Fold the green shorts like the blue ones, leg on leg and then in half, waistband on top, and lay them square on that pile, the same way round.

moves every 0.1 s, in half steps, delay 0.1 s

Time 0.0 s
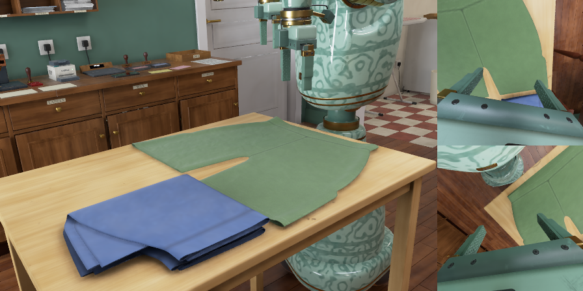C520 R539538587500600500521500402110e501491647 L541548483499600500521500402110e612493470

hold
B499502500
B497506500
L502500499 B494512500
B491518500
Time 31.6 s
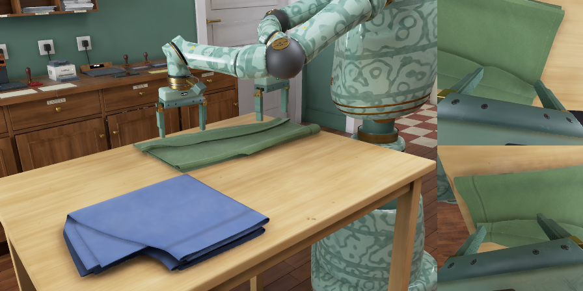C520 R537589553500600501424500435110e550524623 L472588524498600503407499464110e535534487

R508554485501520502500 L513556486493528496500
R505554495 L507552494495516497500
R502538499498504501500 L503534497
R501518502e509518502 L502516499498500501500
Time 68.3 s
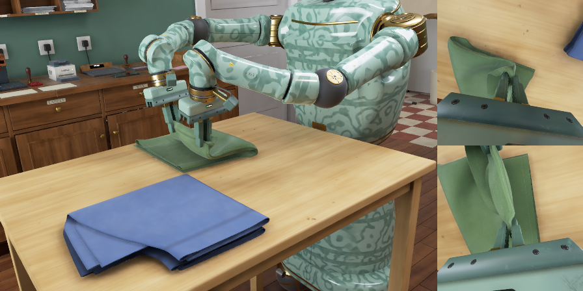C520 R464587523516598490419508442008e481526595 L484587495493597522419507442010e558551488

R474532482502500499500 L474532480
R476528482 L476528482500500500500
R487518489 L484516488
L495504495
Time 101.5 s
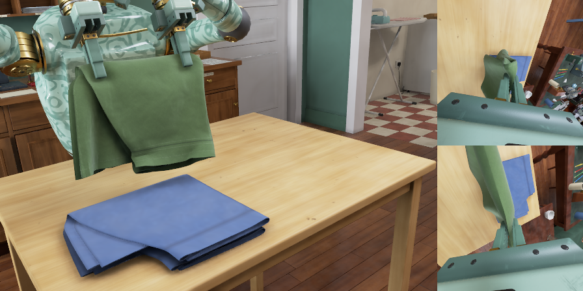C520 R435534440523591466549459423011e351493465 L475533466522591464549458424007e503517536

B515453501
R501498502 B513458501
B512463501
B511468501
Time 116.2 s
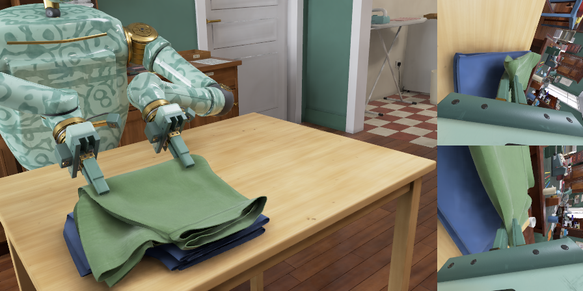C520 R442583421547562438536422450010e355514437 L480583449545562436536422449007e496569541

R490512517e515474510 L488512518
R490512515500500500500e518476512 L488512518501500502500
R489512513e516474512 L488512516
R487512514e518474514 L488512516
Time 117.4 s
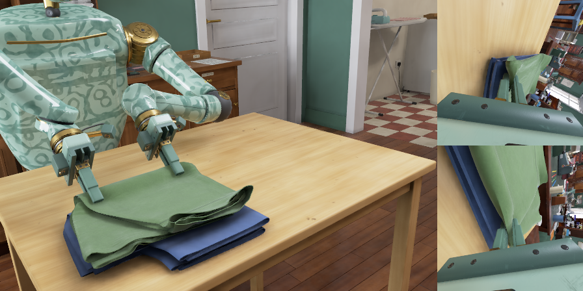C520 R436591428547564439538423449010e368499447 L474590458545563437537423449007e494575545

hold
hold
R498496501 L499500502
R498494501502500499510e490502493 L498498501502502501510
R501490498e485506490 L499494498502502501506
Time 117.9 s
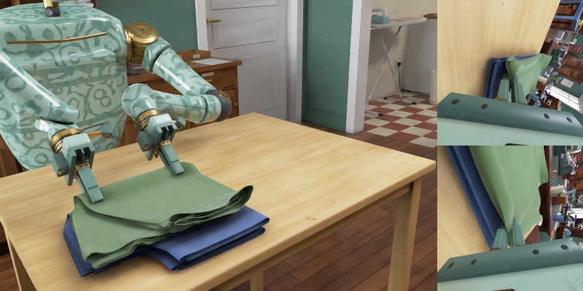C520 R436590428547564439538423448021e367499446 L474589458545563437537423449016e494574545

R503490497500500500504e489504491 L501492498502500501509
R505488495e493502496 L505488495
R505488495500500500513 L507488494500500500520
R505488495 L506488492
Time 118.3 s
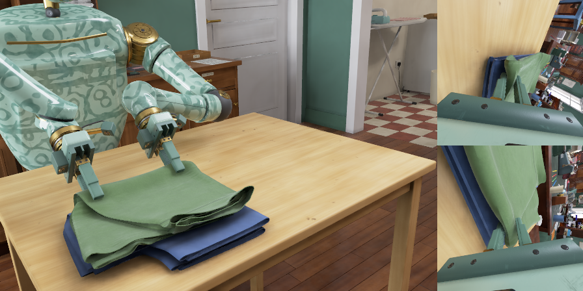C520 R437588427547564439538423448038e365500445 L475587457544564437537423448037e495573544

R505490495500500500512e493506496 L503492495500500500513
R504490493 L504488493
R504490493500500500512 L503492495500500500513
R505488495 L505490495
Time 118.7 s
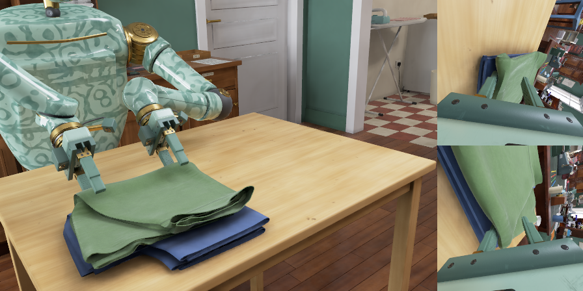C520 R438586426547564439538423448062e363500445 L476585455544564437537423448062e495572543

R503490497 L503494497
R497492505 L499494502
R489494513 L489494513
R486496518 L485496521
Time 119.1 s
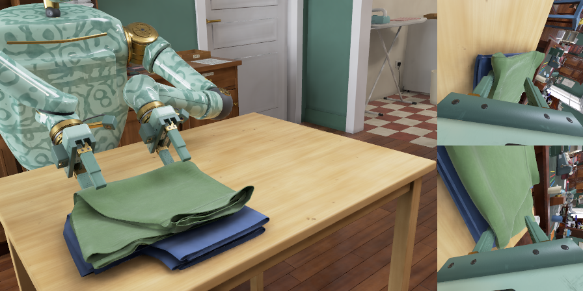C520 R438585426547564439538423448062e363499445 L475584455544564437537423448062e495572543

R485498521 L485496521
R485500521 L487498520
R485498521 L487498520
R485496521 L485496521e499502502
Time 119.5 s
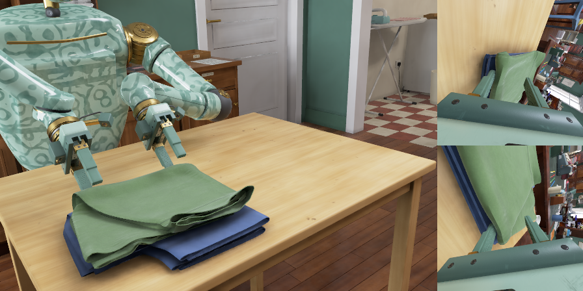C520 R434585431547564439538423448062e362497445 L472584460544564437537423448062e494574544

R485492521500500500503 L485492521500500500503
R485490521 L485488521
R485490521 L485490521
R485492521 L484490519
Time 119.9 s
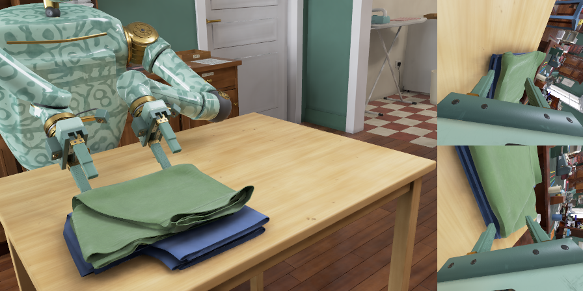C520 R431583435547564439538423448065e361495446 L469582464544564437537423448065e494575545

R484490519500500500505 L484490519500500500504
R486482516 L486482518
R489474513500502500503 L489474513500500500504
R491472513e496476514 L493472510
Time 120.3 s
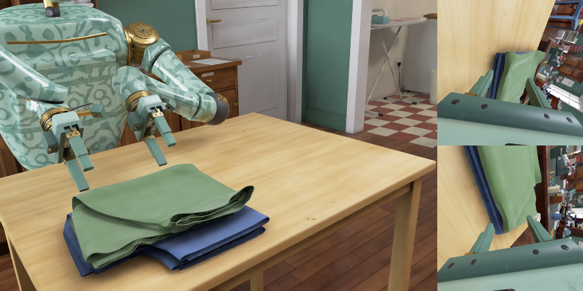C520 R429580438547564439538423448073e360492447 L467579468544564437537423448074e492577544

R493470512500500500504e492472515 L493472510500500500503
R491470513 L491470511e489502482
R491470511500500500503 L491470511500500500504e499488482
R491472511 L493470510e511470480
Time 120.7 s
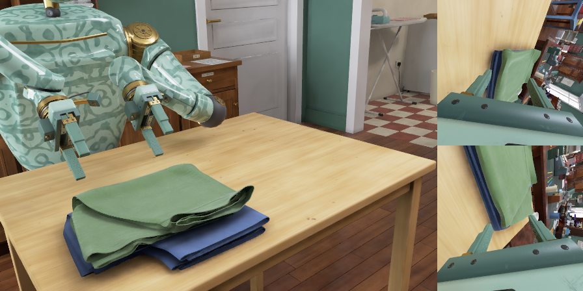C520 R427574441547564439538423448080e357487450 L465573470544564437537423448080e490577541

R493472510 L493472510e520458482
R496482507 L496482507
hold
hold
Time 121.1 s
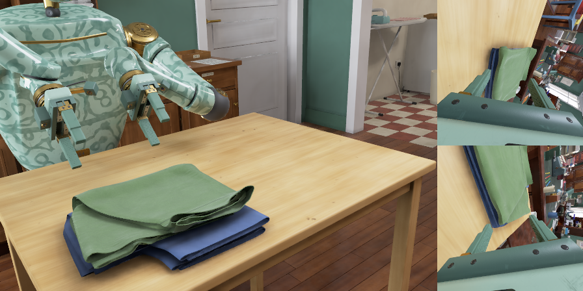C520 R426570442547564439538423448080e355484451 L464569472544564437537423448080e493571539

hold
hold
hold
R516492483498498499504 L516492483498500499504e511490501
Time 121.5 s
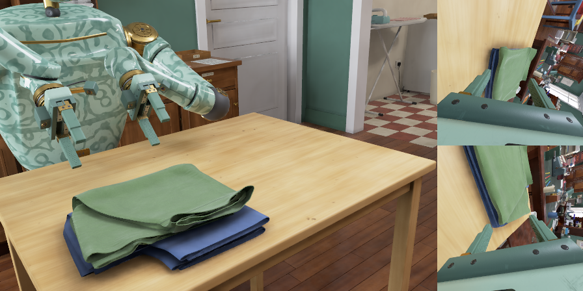C520 R426570442547564439538423448080e355484451 L464569471544564437537423448080e493571539

R536486465496496495508 L532486464496502499508e518482505
R544484457496496495500 L540484456494504500500
R544482457498496494504 L538484456494504500504
R543482459498496494500 L538482456493504498500
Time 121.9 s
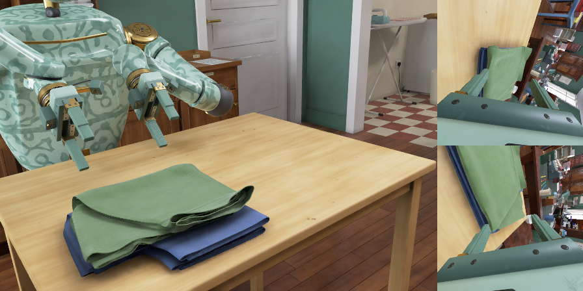C520 R434567434550561439536421451092e355486449 L471566463543562434536421450092e496568540

R543484459496496493504 L538482456493504498504
R544482459496496493500 L540484456494506500500
R544482459496496495504 L540484456494504500504
R543482459496496495500e511514495 L540482456491504498500
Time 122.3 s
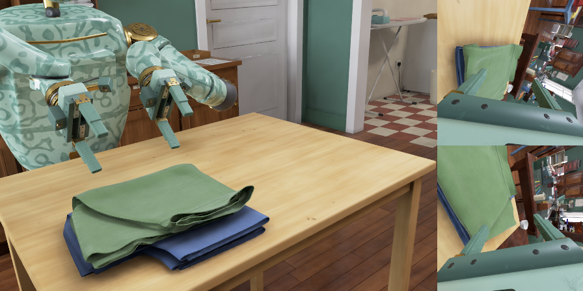C520 R444564425554558439534419453100e356490447 L480563454542559430534419452100e499564540

R543484459496496493500e515516496 L538484456491504498500
R548492457496496493500e522520496 L540494458493504498500
R553502458496496495500 L542504457495502497500
R553510458496496495500 L542510457495500497500
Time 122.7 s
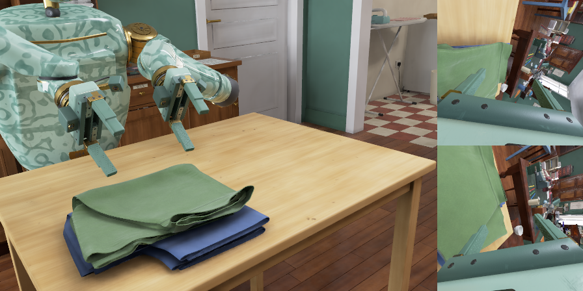C520 R454563415558554439532416456100e361494447 L488562444541555427532416455100e500562540

R555510458496496495500 L542510457495500495500
R555508458496496495500 L542510457495500495500
R553508460496496495500 L542510457495500497500
R553508460496498493500 L542510457495502497500
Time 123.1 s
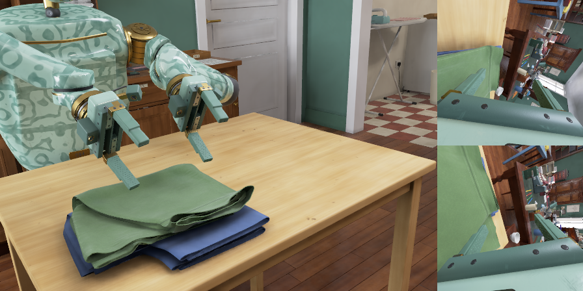C520 R465565406561551439531414459100e368503446 L497564435543551426530414458100e500561539

R553510460496498493500e541546505 L540510456495502495500
R555510460496496495500e544546510 L540510458495500495500
R549508461496496495500e538548510 L539508460495500497500
R531504477e520536505 L524506475
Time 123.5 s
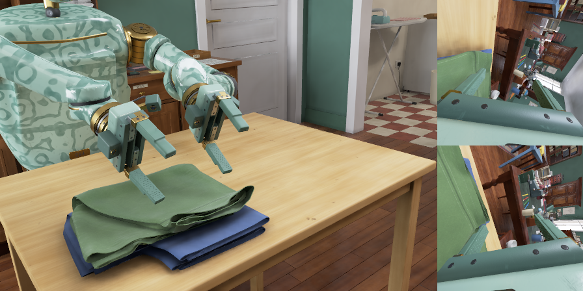C520 R477567396565547440528412462100e377512447 L507566425544547424528412461100e498559536

Re506516500
hold
hold
R503508495 L503508497
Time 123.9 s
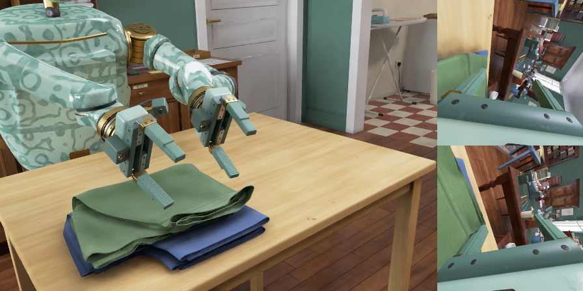C520 R478567396565546440528412462100e378514447 L507566424544547423528412462100e498559535

R506518490 L508518492
R507522488 L509522489
R507520490 L507520490498500501500
R507520490 L507518490
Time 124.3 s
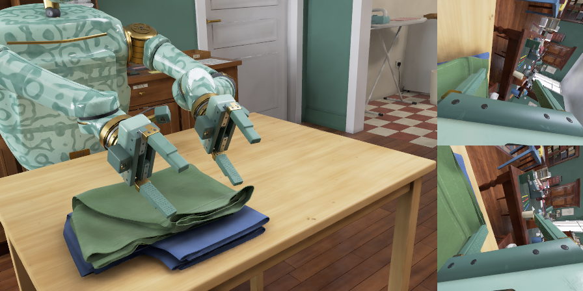C520 R480571393565546440528412462100e380519448 L509571422543547423528412462100e497560534

R509520489 L508520492
R509520487499500498500 L510520491
R507518490 L508518492
R503512495 L505512495
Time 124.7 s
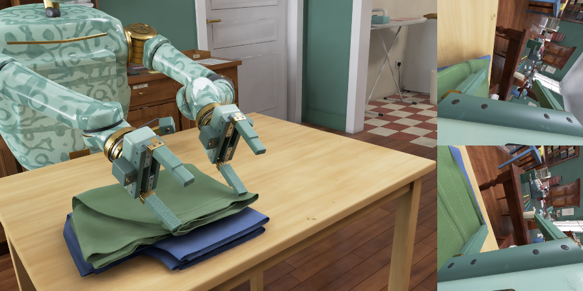C520 R482576391565546440527411462100e383525449 L511575420543547423528412462100e496561533

hold
R498498501
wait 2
R500502500 L500502500
R501506498 L501504498
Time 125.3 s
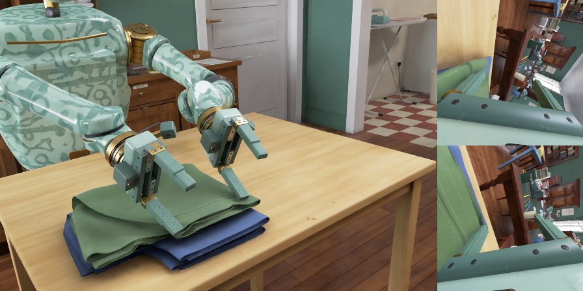C520 R482577391565546440527411462100e383526449 L511576419543547423528412462100e496561533

R503508497 L501508498499502498500
R503506497e502516501 L501508498
R501504498501500502500e500514500 L503508497
R499508498e502512501 L501506498
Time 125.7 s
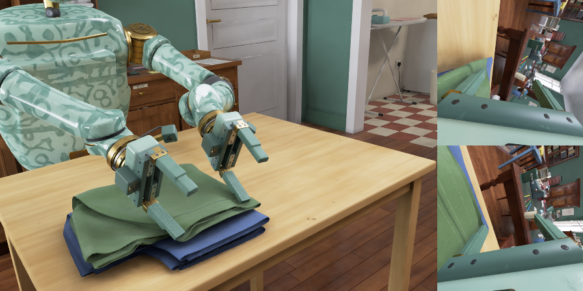C520 R482579390565546440528412462100e384529450 L512578419543546423527411462100e495561533

R501508498e505510505 L501506498
R503506497e506510507 L501508498
R499498502 L498498501
R499496502
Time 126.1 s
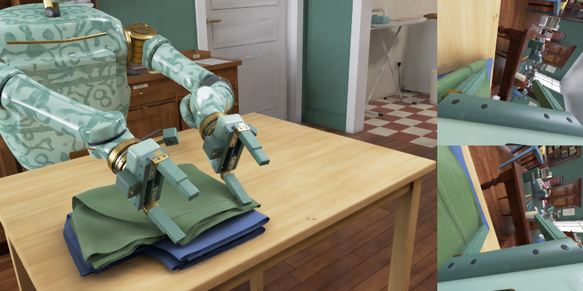C520 R483580389565546440528412462100e384530450 L512578418543546422527411462100e495561533

hold
hold
hold
hold
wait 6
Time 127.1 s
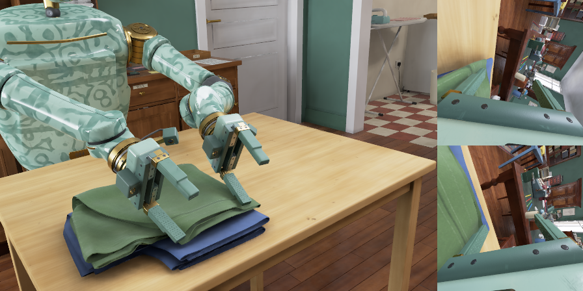C520 R482579390565546440528412462100e384530450 L512578418543546423527411462100e495561533

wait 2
R500488500 L500490500
R498478501 L500478500
R498472501 L499470502
R499472502 L499470502
R495470505 L497470505
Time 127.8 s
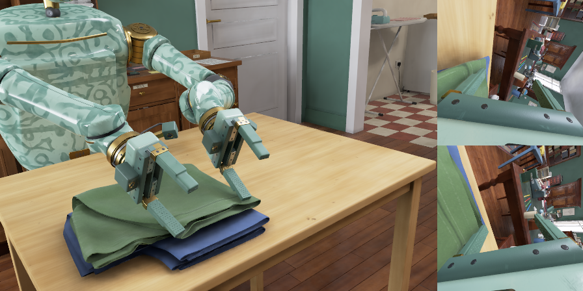C520 R482575390565546440528412462100e384526450 L512573418543546423527411462100e496560532

R493468510 L493468510
R489466513 L490466515
R490466515 L492466515
R489466513 L491468513
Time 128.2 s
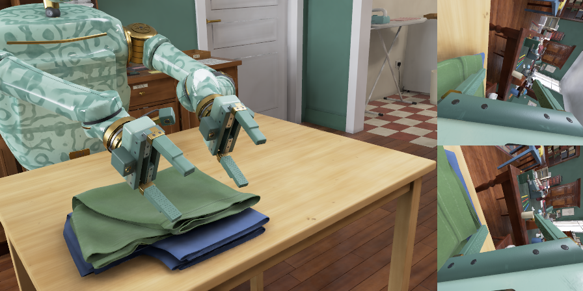C520 R481568392565546440528412462100e380520448 L510567421543546423527411462100e497558533

R491470513 L491470511
R494480508 L494480508
R497492503
hold
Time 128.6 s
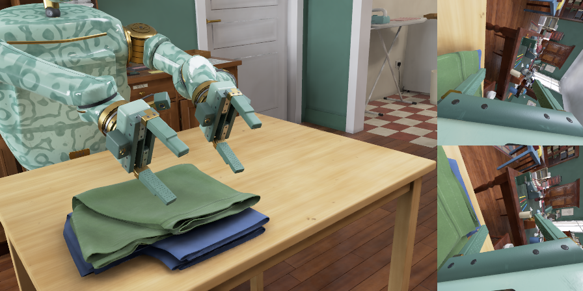C520 R479564394565546440528412462100e378516447 L509563423543546423527411462100e498557534

hold
R481488520503500503503 L487486520503500503500
R461478538505502505500 L476476540507498504503
R451472547506502507500 L470472550507498504500
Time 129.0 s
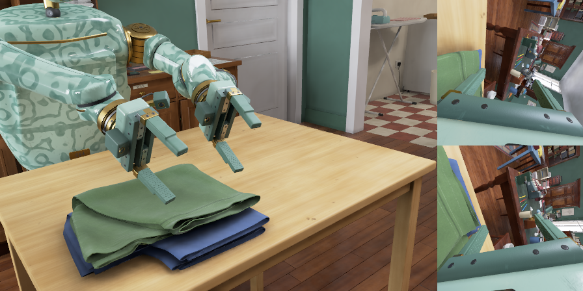C520 R476562397564549440529413460103e374511446 L507561426543549424529413460103e499557535

R453474546506502507500e466442499 L468474550508498506500
R455476546507504509500 L472476547510498506500
R455474546507504509503 L472476547510498506503
R453474546507504509500 L470474548508500506500e513484511
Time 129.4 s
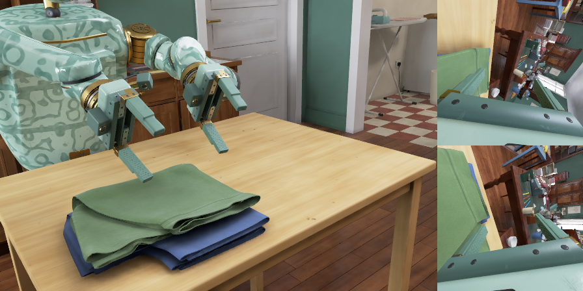C520 R468557406560554441532416456106e367499446 L502556435542554427532416456106e502556538

R450474545508502508500 L470474550508498506500
R446480550508502508500 L466480557510498507500
R439484556509504510500 L458484564512498507500
R436486559510504512500 L457486568512498507500
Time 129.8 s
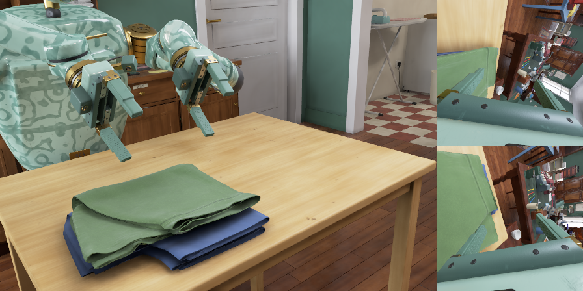C520 R455552417555561443536421450106e358490448 L494551448539561432536421450106e504553540

R434486560510502512503e459454518 L455486569512498507500
R434486560509502510500 L455488569512498507500
R434486560509504510500e457472510 L455488569514498506503
R436488559511504511500e454490498 L455488569515498508500
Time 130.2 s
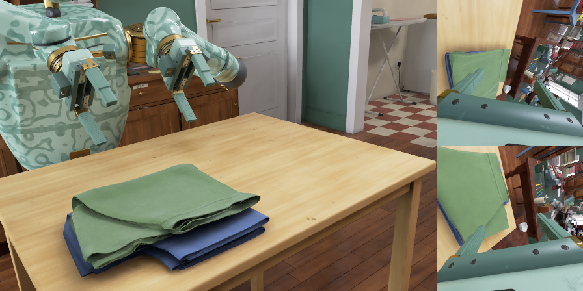C520 R442549430550568446540427445109e349482451 L484549462537568437540427445110e507547543

R436488559511504511500e451492497 L455488569513498509500
R434486560510502512500 L455488571513498509500
R438486559509502510500 L459488568512498507500
R459492538506502507500e474494503 L473492545
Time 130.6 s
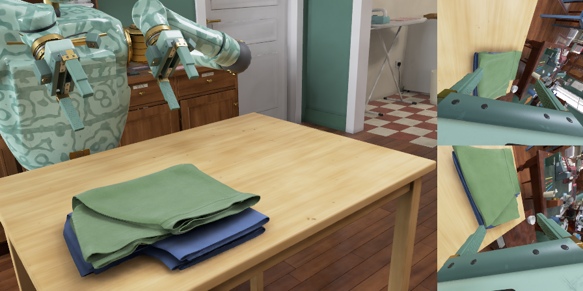C520 R430547440544574450544433440109e340479452 L477546475534574443544433440109e511534546

L490498515505500503500
hold
hold
hold
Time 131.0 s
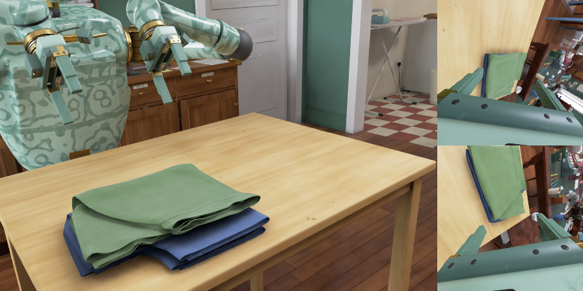C520 R427547443542576451545435438109e338480451 L475546478533576445545436438109e511532547

hold
hold
hold
hold
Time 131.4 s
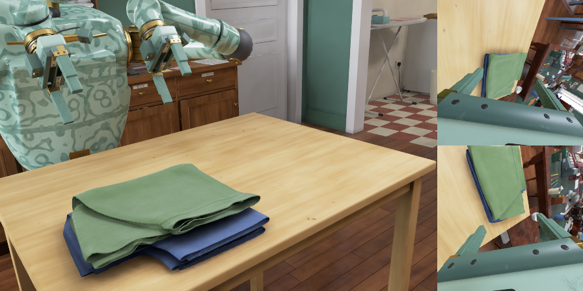C520 R427547444542576451545435438109e338480451 L474546478533577445545436438109e511532547

hold
hold
hold
hold
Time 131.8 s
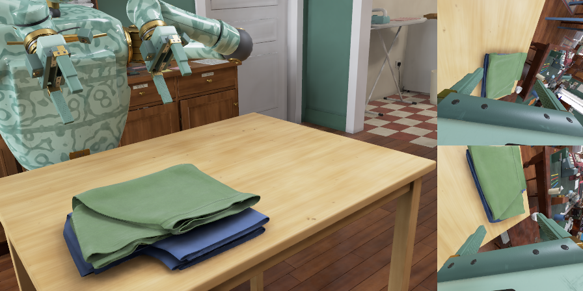C520 R427547444542576451545435438109e339480451 L474546478533577445545436438109e511532547

hold
hold
hold
hold
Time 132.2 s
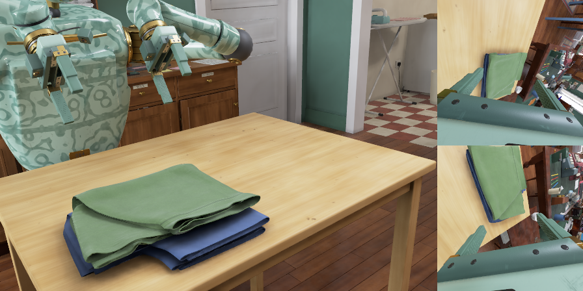C520 R427547444542576451545435438109e339480451 L474546478533577445545436438109e511532547

done
